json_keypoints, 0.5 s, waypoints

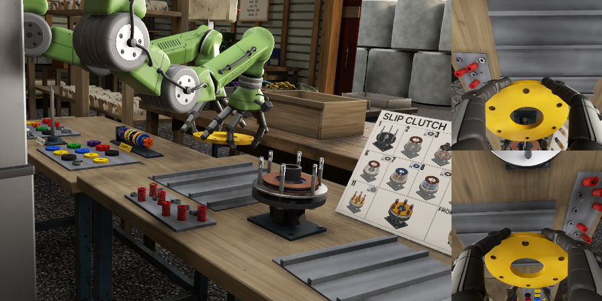R 502 -100 987, 3 18 -98, -99 11 -1, 50, tips 20 -33 147, 18 33 147, -18 103 128, -18 -103 128. L 517 33 988, -2 -16 -99, 99 -13 0, 50, tips 20 32 147, 18 -34 147, -18 -102 130, -18 103 128. Base. Camera -420 -1002 1250, 68 70 -22, 73 -69 6
{"right": {"points": [498.2, -121.5, 1105.3, 536.4, -103.9, 987.6, 466.9, -96.0, 987.0], "thumb": [20.1, -33.3, 146.8], "index": [18.4, 32.7, 146.7], "middle": [-18.4, 103.4, 128.1], "ring": [-18.4, -103.2, 127.8]}, "left": {"points": [519.2, 52.2, 1106.0, 552.0, 28.1, 987.7, 482.1, 36.9, 987.6], "thumb": [20.1, 32.1, 147.0], "index": [18.4, -34.3, 147.2], "middle": [-18.4, -101.6, 130.1], "ring": [-18.4, 103.3, 128.0]}, "base": [0.0, 0.0, 0.000]}

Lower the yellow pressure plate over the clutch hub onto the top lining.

{"right": {"points": [486.4, -220.6, 1151.7, 516.3, -200.6, 1034.0, 461.7, -194.9, 1033.9], "thumb": [18.7, -31.2, 146.3], "index": [18.4, 30.1, 146.6], "middle": [-18.4, 102.6, 128.6], "ring": [-18.4, -103.0, 128.1]}, "left": {"points": [503.4, -63.8, 1152.5, 528.3, -88.7, 1034.5, 473.4, -82.3, 1034.6], "thumb": [18.2, 30.9, 146.7], "index": [18.4, -29.5, 146.8], "middle": [-18.4, -104.6, 127.1], "ring": [-18.4, 103.6, 127.7]}, "base": [-0.1, 0.1, 0.000]}
